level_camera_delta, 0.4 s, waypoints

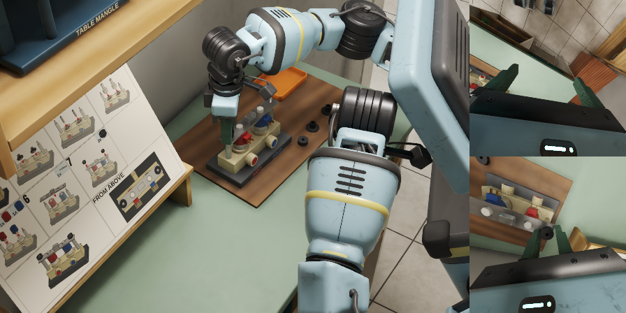R -21 972 1033, 0 100 0, -10 0 -100, 29. L 169 809 670, 0 100 0, -26 0 -97, 110. Base. Camera 1110, 0 71 70, 100 1 0

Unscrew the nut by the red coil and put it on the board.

R501500501499604500500 L500500500 B500500500
